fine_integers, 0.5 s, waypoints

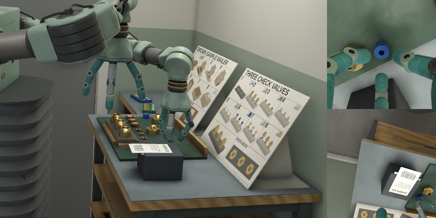R 403 -136 256, 0 0 -100, 0 100 0, 142, tips 0 -82 147, 71 41 147, -71 41 147. L 576 172 65, 0 0 -100, 97 25 0, 32, tips 0 24 146, 21 -12 146, -21 -12 147. Base. Camera 501 -1452 572, 2 97 -25, 100 0 7
40345,-13583,25616,-48,-31385,-3,14210,0,-8183,14668,7070,4080,14674,-7069,4080,14675,57553,17174,6509,-19230,-24807,42,3185,0,2358,14613,2066,-1219,14638,-2096,-1210,14671,0,0,0

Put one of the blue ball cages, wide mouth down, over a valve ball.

40351,-13585,25611,-47,-31394,7,14210,0,-8180,14669,7068,4079,14675,-7067,4079,14675,57596,17094,3031,-19252,-24835,17,3198,0,2366,14612,2045,-1160,14713,-2135,-1158,14675,-17,-7,-4
